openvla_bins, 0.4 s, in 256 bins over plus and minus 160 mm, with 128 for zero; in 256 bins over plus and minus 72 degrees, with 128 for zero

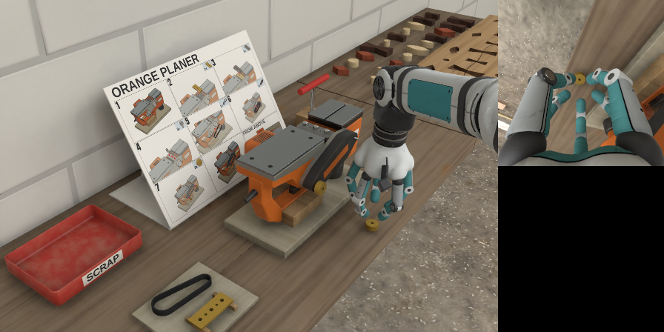R 242 75 1051, -4 82 57, -39 -54 75, 38, tips 0 -27 147, 26 -8 146, 16 22 146, -16 22 147, -26 -8 146. Base. Camera 698, 0 -84 -54

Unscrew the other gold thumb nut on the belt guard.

122 127 118 131 174 187 62 128 128 128 128 128 128 128 128 128 128 128 128 128 128 128 128 128 128
